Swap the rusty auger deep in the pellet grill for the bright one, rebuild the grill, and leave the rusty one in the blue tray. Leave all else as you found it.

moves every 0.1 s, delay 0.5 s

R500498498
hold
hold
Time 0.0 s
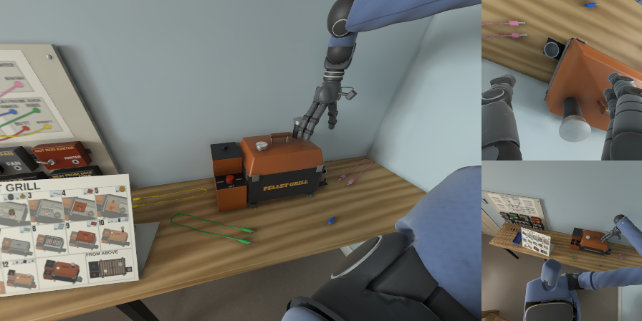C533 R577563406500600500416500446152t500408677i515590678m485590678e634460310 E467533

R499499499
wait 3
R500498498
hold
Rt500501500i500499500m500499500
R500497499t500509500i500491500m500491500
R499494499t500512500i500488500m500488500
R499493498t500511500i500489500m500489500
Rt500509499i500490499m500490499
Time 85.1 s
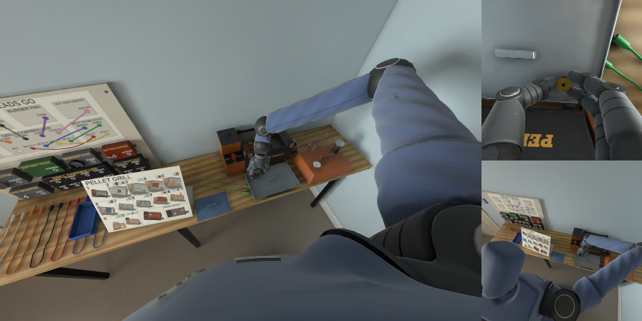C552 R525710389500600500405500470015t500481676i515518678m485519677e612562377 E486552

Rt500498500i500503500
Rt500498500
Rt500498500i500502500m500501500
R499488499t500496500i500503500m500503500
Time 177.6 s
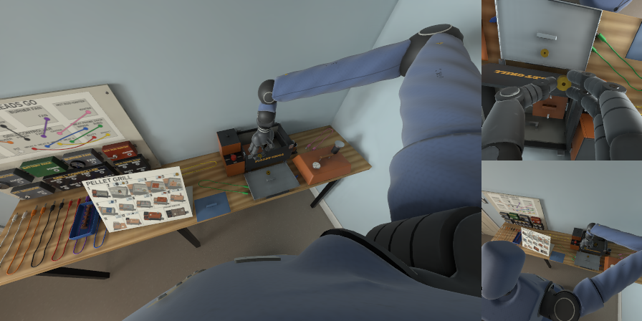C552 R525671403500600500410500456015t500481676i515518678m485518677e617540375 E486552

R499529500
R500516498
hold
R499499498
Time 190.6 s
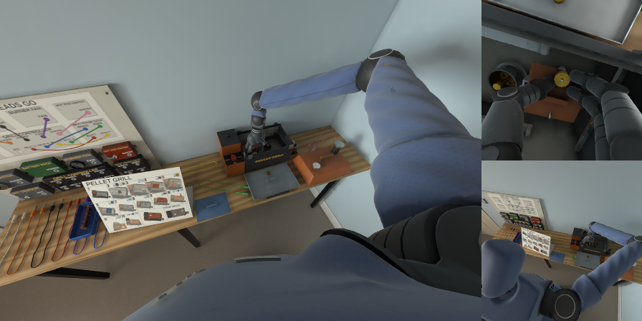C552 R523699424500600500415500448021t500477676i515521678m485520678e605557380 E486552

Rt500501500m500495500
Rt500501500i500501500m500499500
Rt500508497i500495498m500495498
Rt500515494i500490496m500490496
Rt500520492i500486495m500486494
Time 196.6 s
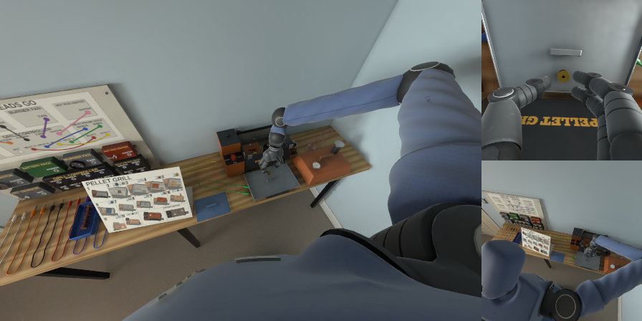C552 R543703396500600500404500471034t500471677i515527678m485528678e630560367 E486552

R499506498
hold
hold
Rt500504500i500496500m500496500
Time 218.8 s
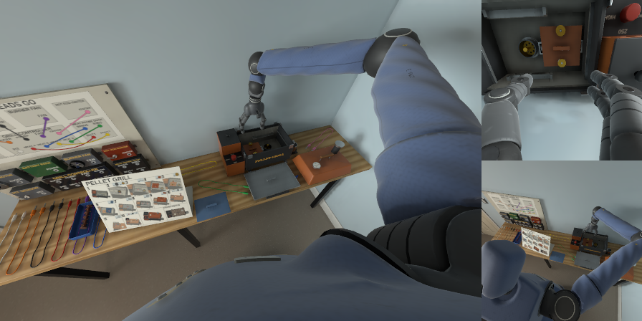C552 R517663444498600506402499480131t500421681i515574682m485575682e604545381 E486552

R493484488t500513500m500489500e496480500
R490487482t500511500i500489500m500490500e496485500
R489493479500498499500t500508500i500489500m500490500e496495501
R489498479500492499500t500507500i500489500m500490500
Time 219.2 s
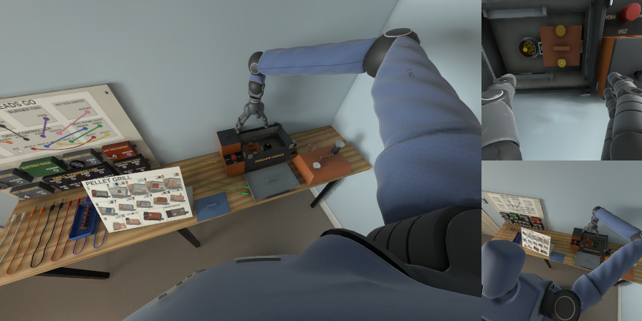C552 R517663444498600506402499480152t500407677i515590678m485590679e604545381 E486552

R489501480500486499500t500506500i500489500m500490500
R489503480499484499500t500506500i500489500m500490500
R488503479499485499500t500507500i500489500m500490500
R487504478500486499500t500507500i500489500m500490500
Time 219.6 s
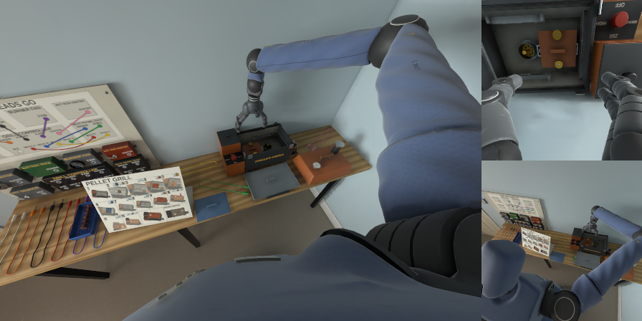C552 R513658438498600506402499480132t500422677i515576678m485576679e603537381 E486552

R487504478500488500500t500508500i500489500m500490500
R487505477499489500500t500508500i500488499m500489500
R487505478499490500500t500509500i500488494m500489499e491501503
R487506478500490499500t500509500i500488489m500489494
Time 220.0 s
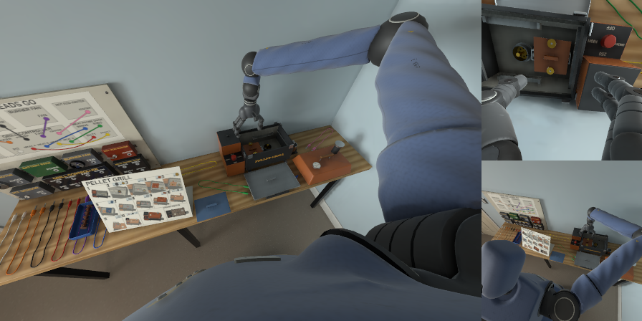C552 R509660430498600505408500461111t500430677i515562678m485564679e601537381 E486552

R487505479500490499500t500509500i500487483m500488488
R488506478500490500500t500509500i500489487m500487483
R488505478500490500500t500511493i500490492m500489487
R488505478499491499500t500511488i500490497m500490492
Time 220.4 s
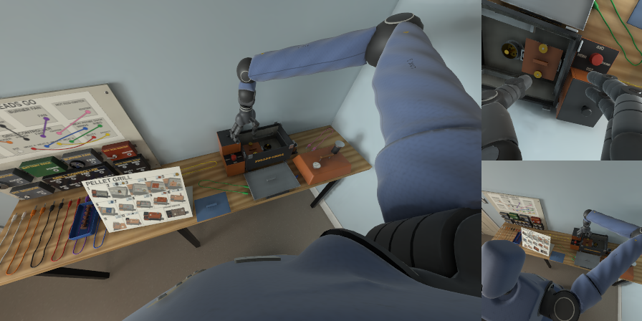C552 R503662421498600504417501444089t500439677i515549678m485552679e599537382 E486552

R487505478499491499500t500512484i500494500m500490498
R487506478500490500500t500511487i500495500m500494499
R487506478500490500500t500510492i500496500m500495500
R487506478500490499500t500507497m500496500e487503504
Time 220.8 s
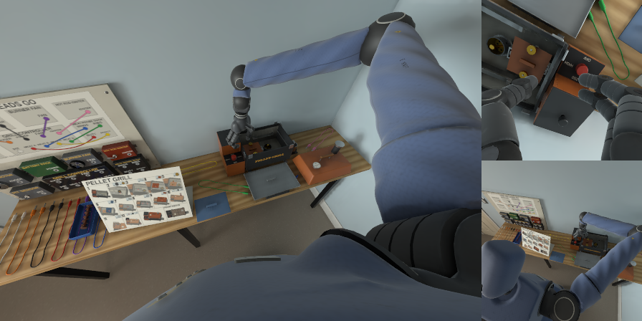C552 R498665413498600505425502434065t500448677i515534662m485538668e596538383 E486552

R487505479500490499500t500506500e486501504
R487505478499490500500t500505500e488503503
R488506477499490500500t500503500m500500499
R489506478500491500500t500504498i500498499m500498499
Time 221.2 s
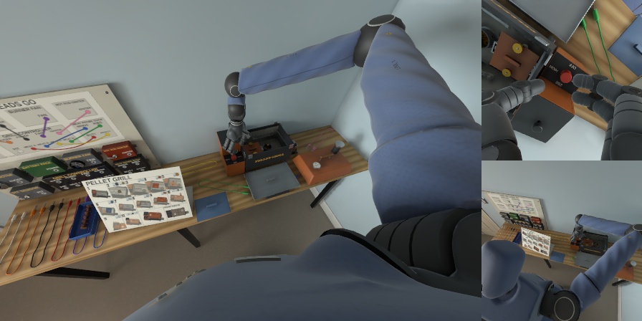C552 R493668403498600504437502422038t500465660i515525660m485526660e591540385 E486552

R488505479500491500500t500504500i500499500m500499500
R487505479500490500500t500503499i500497499m500497499
R487505478499490499500t500506498i500494498m500494498
R487506477499490499500t500500501i500501501m500501501
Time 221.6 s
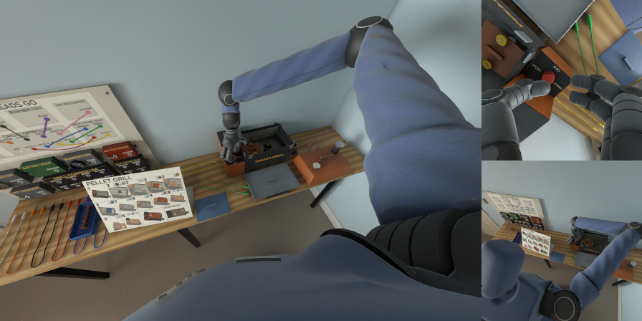C552 R487672393499600503450502413028t500472659i515523660m485523660e585541387 E486552

R487506478500490500500m500502501
R488506479500490500500t500498502e489514502
R488505479500490500500
R488506478499490500500
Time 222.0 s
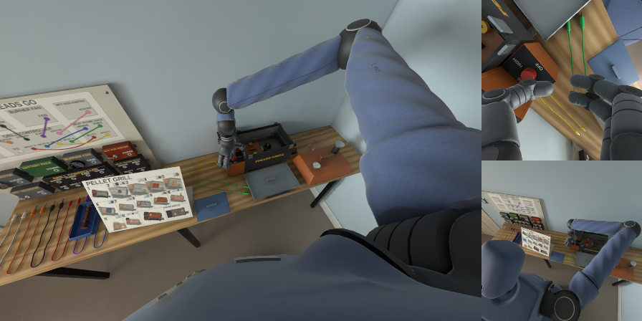C552 R482674386498600503462502408023t500476658i515521659m485521660e580542388 E486552

R487505478499491500500
R487506478500491500500
R487506478500490500500
R487506478500489500500
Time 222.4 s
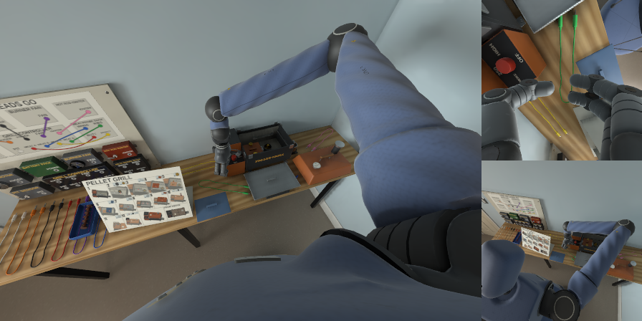C552 R477677377499600502476502403022t500477659i515521660m485521660e574545389 E486552

R488507479500488499500
R488508480499488499500
R488510480499487500500
R489511481500485500500e483507500
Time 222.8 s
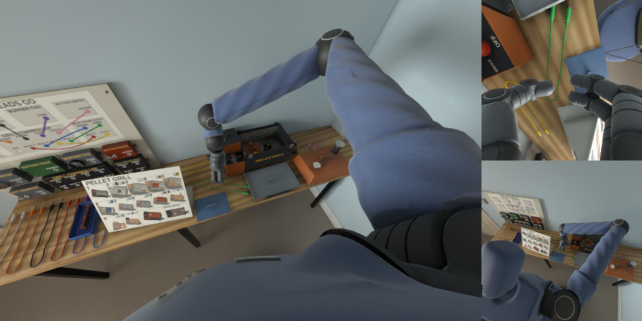C552 R472680367499600501491501400023t500477659i515522660m485522660e567548390 E486552

R491513482500485500500
R491514484500490500500
R491515485500496500500
R491517486
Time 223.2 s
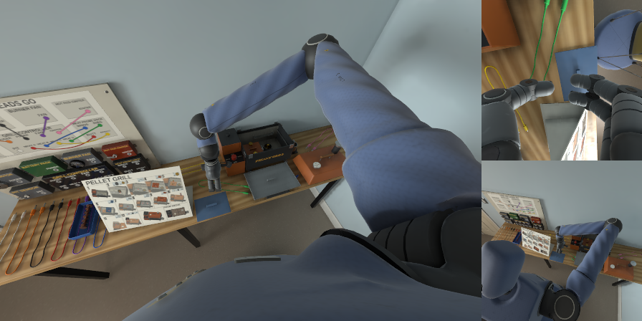C552 R466684358500600500511500401023t500477659i515522660m485522660e556552391 E486552

R493519487
R494521489500500500500e490518498
R495522491e492518498
R496522494e496518498
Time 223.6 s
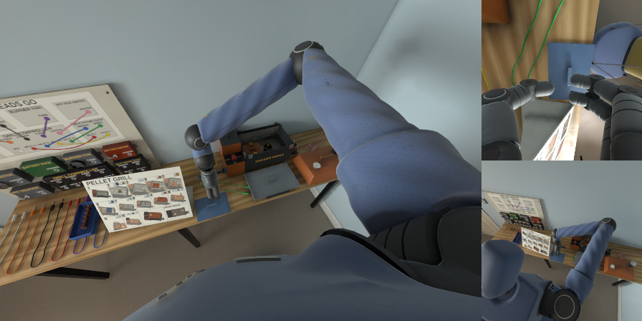C552 R462691351500600500529501404023t500477659i515522660m485522660e548557391 E486552

R497523495e498518498
R498523497
R499520498
R499511498
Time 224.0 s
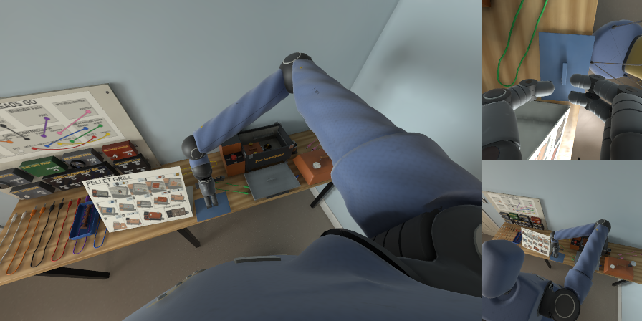C552 R459700346500600500529500404023t500477659i515522660m485522660e542565390 E486552

hold
hold
hold
R500510499
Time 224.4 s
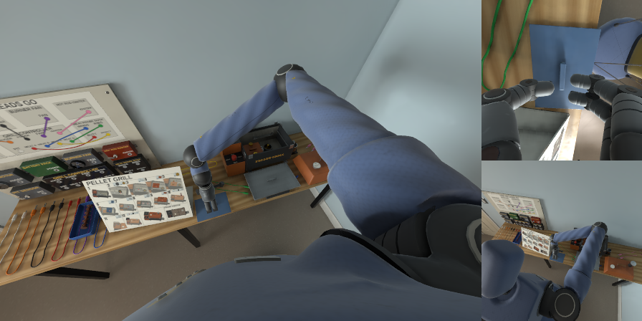C552 R459711344500600500529500404023t500477659i515522660m485522660e541573389 E486552

R500520499
R500520499
R499514500500500500500
R499507499
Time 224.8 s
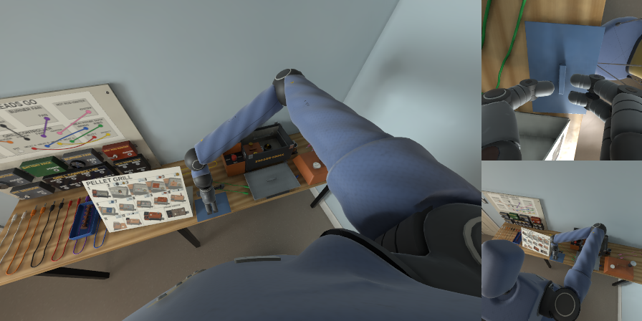C552 R458713344500600500529500404023t500477659i515522660m485522660e541573389 E486552

hold
R500501499t500506500i500495500m500495500
hold
hold
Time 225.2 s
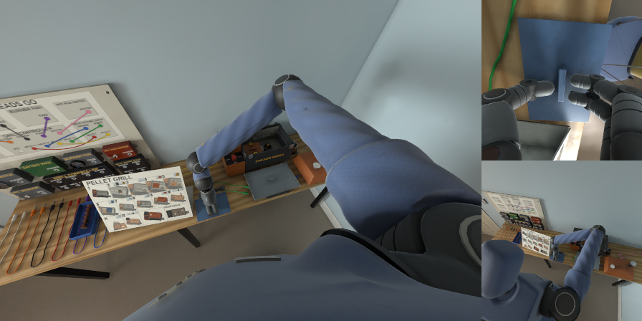C552 R459719344500600500529500404023t500477659i515522660m485522660e540578388 E486552

Rt500503501i500496501m500496501
Rt500502501i500496501m500496501
Rt500497501i500496501m500496501
Rt500498500i500500501m500499500
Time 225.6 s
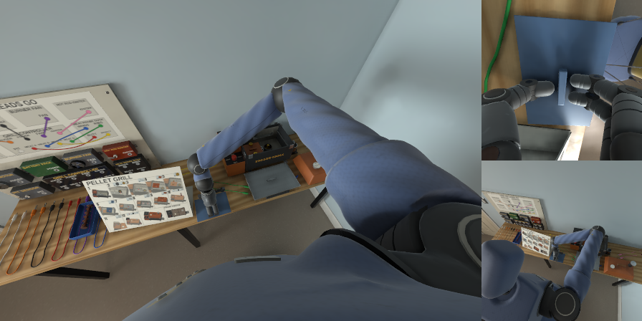C552 R459721344500600500529500404018t500479658i515520660m485520660e540580388 E486552

Rt500506496i500495497m500495497
Rt500515491i500490494m500490494
Rt500520488i500484491m500484491
Ri500485492m500485492
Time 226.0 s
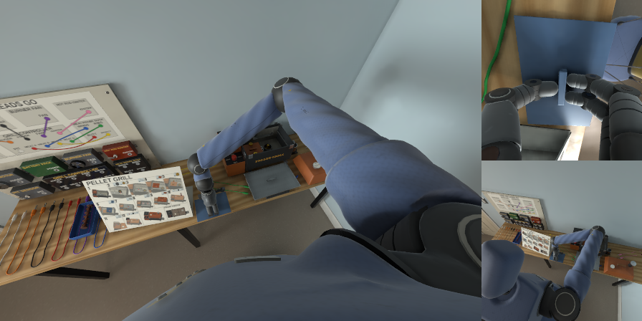C552 R459721344500600500529500404010t500483659i515515660m485515660e540580388 E486552

Ri500485492m500484492
hold
hold
R500492499t500518489
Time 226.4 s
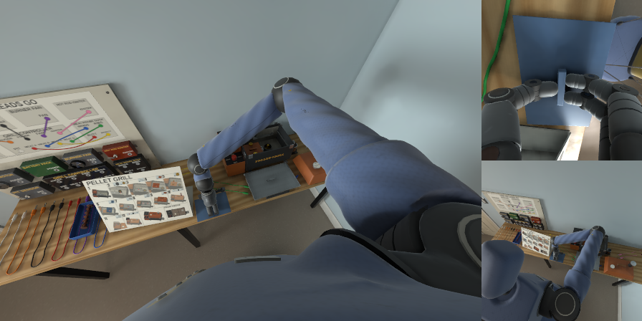C552 R459721344500600500529500404007t500484657i515514659m485514659e540580388 E486552

R501483500e502486503
R503468502
R508455504
R518451511500501500500
R527454519500504500500
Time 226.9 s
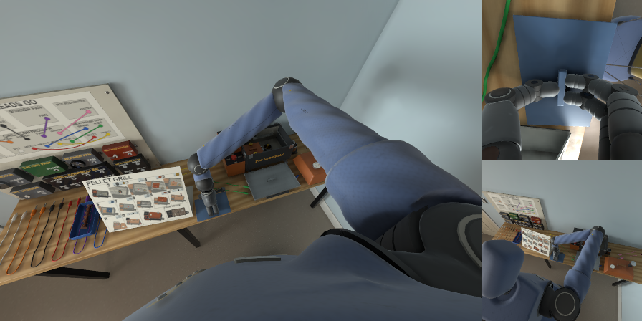C552 R459721344500600500529500404006t500485657i515513659m485513659e541579388 E486552

R531463523501513499500e542469503
R533470526502523499500e542475500
R536474529502525499500
R540475532502523499500
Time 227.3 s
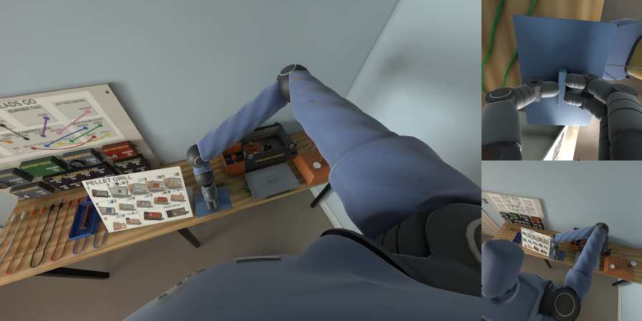C552 R463704347499600500529500404006t500485657i515513659m485513659e548566390 E486552

R542476534503522499500e552481493
R541477535503521499500e550481490
R539478536502520500500e549483488
R538478538502520500500e548485486
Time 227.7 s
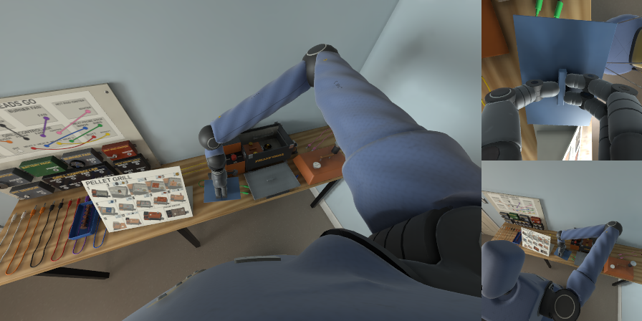C552 R478690359500600502501502400006t500485657i515513659m485513659e567554390 E486552

R537476541503520500500e541483486
R536479540502519499500
R534477543502519500500
R534479543503519501500
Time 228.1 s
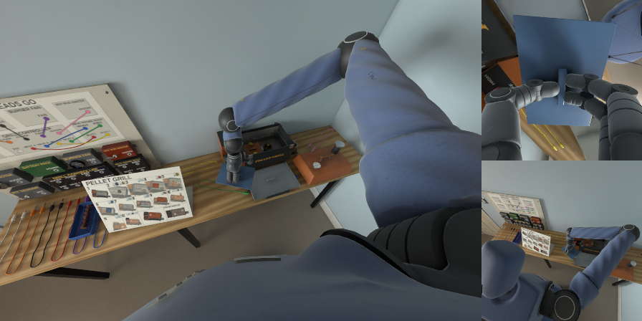C552 R497681375501600505469505405006t500485657i515513659m485513659e590546386 E486552

R532479544503518501500e528493486
R530479546503518500500e523490488
R529478546503518500500e518493490
R529479547503518501500e518494490
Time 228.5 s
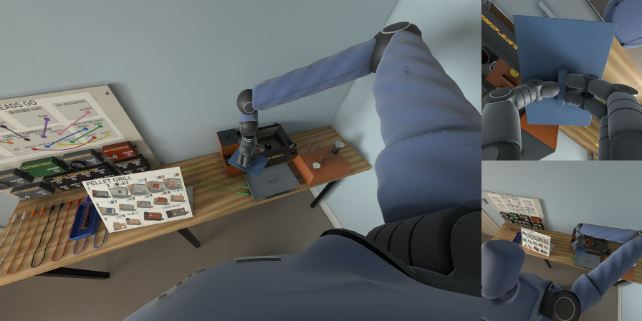C552 R513673394503600507442508419006t500485657i515513659m485513659e607541380 E486552

R529482547503520501500e512496493
R529488544504521501500e507502496
R526498541504519500500e503506499
R522512536503514500500e499512502
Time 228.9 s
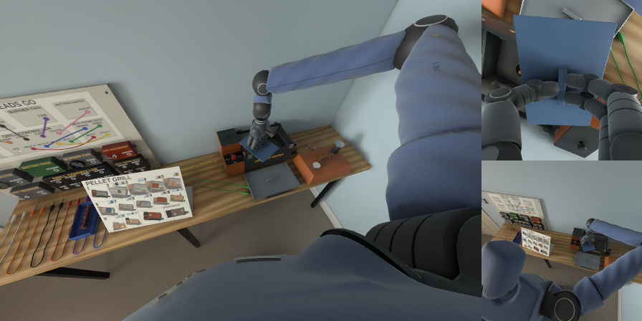C552 R527664414504599510422509439006t500485657i515513659m485513659e618537374 E486552

R515528525502507500500e497520504
R509537514e493522506
R503535505e494520505
R499525500e496515503
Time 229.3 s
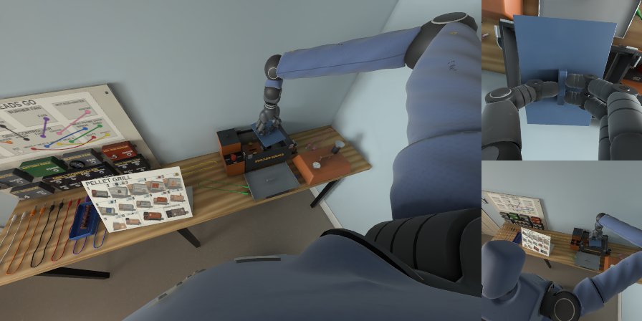C552 R540660434506599513407510465006t500485657i515513659m485513659e622536372 E486552

R498513497
hold
hold
hold
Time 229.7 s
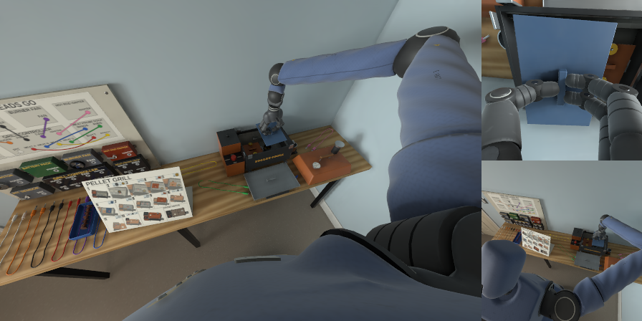C552 R546675443506599513405510472006t500485657i515513659m485513659e620545373 E486552

hold
hold
R498506498
R497514498499499501500
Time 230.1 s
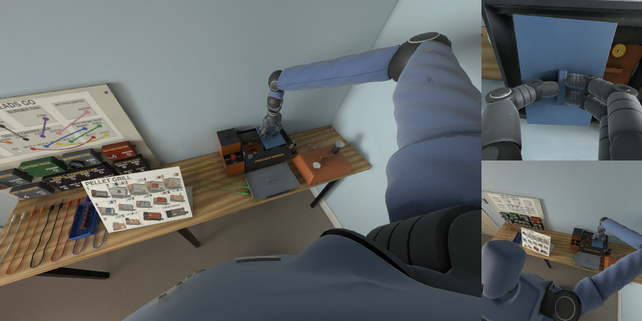C552 R546678443506599514405510471006t500485657i515513659m485513659e619546374 E486552

R498513496
R500507495499500500500
R500507496496500498500
R499510498494500498500
R497513500495501498500
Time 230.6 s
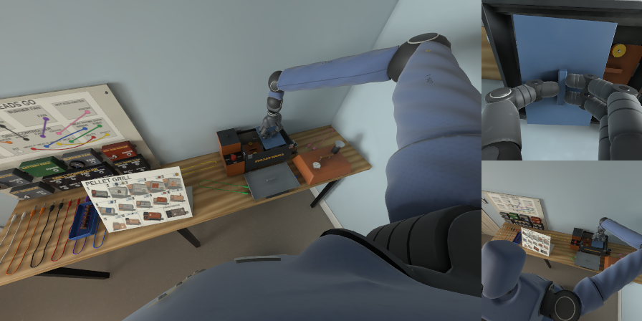C552 R545681442506599513405510471006t500485657i515513659m485513659e618548374 E486552

R498514501496501498500
R499514501
R499512499
R498506497e495504502
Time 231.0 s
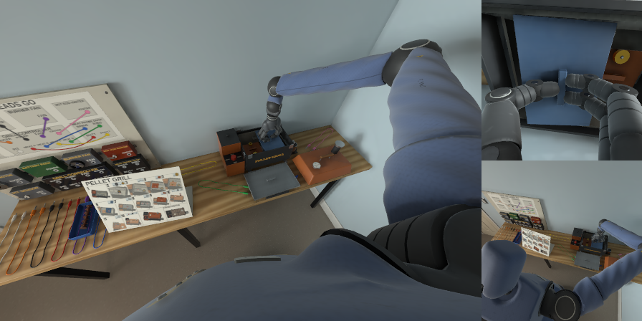C552 R545687441507599509405509470006t500485657i515513659m485513659e615551376 E486552

R496500497500500501500
R496499498499500504500
R499502499498500507500
R500503500498500507500
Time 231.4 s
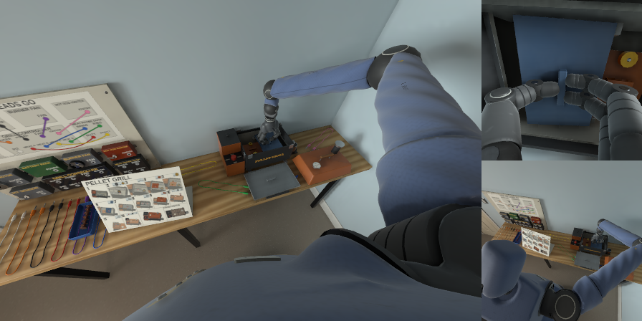C552 R545694442509600503405510470006t500485657i515513659m485513659e610555378 E486552

R501502500499500505500
hold
hold
hold
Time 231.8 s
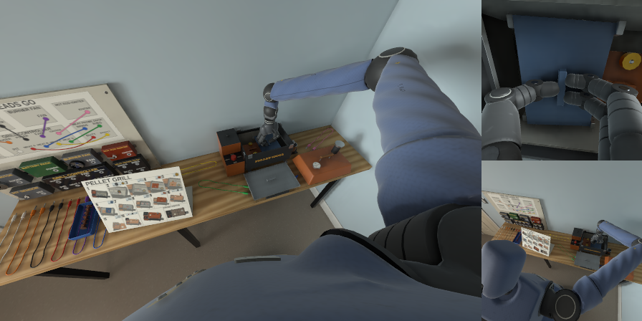C552 R544696441506600503405507470006t500485657i515513659m485513659e611555378 E486552

hold
R500497499
hold
hold
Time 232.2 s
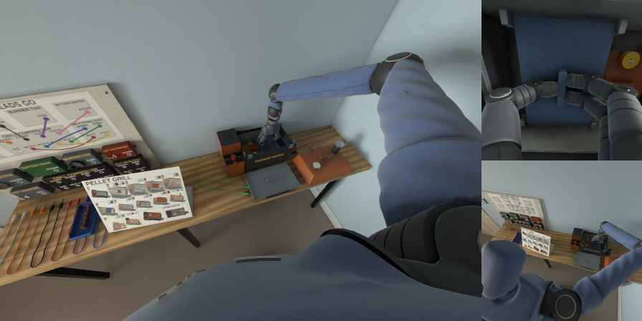C552 R544698442499600501405499470006t500485657i515513659m485513659e614558376 E486552

hold
R499498499t500516490i500486493m500485491
Rt500507496i500494497m500493496
Rt500499500i500500501m500500501
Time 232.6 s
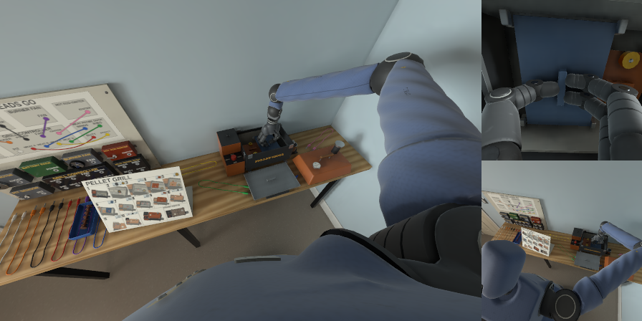C552 R545698442499600501405499470006t500485657i515513659m485513659e615557376 E486552

Rt500498500i500502500m500502500
Rt500497500i500503500m500503500
Rt500497499i500504499m500504499
Rt500494500i500506500m500507500
R499499498m500505500
Rt500497501
Ri500502501m500502501
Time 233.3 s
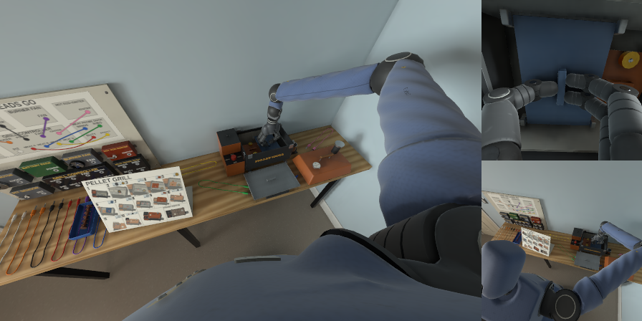C552 R545698442499600501405499470011t500482658i515515660m485515660e615557376 E486552

R500498499t500499501i500502501
R500485498t500499501
R500466497t500499501
R500451490499499500500
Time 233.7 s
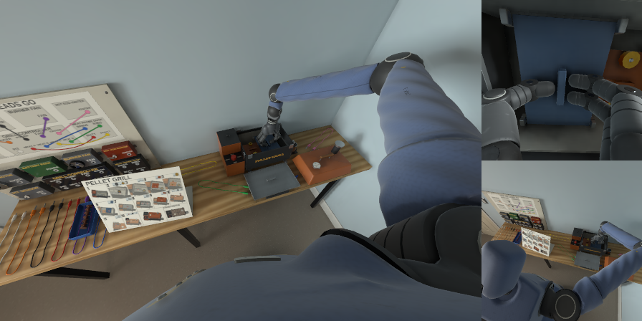C552 R545698442499600501405499470021t500477658i515521659m485521660e614557376 E486552

R500446481499498500500e515472492
R500457477500490500500t500501500
R499477477500478500500
R500495473499472499500
R500502469499470499500
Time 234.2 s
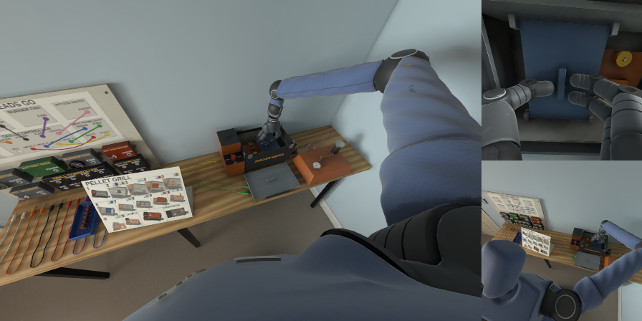C552 R545689441499600501405499470023t500476659i515522660m485522660e619552374 E486552

R500506464500470499500e508497494
R500507461500470500500
R500507459499470500500
R500506460499471500500
